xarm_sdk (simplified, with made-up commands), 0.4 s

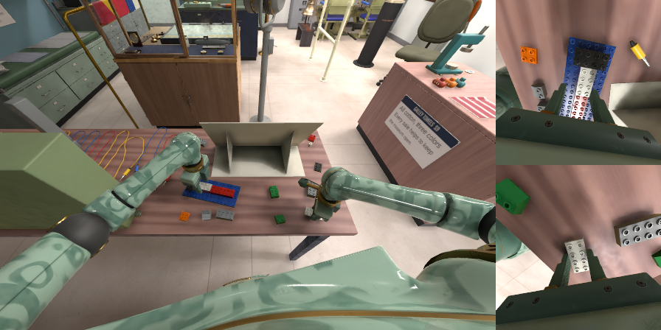R 300 -313 19, 0 1 -100, 81 -59 0, 31. L 488 79 66, 0 0 -100, 87 -49 0, 45. Base. Camera 124 -18 614, 60 -14 -79, -23 -97 0
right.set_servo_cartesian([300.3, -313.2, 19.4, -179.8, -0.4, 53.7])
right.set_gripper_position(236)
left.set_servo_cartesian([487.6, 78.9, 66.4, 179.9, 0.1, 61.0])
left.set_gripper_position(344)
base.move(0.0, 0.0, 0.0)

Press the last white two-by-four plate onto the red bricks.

right.set_servo_cartesian([326.1, -262.9, 49.9, -180.1, -0.2, 55.3])
right.set_gripper_position(0)
left.set_servo_cartesian([397.8, 72.7, 93.7, 180.1, 0.2, 54.5])
base.move(0.1, 0.0, 0.0)
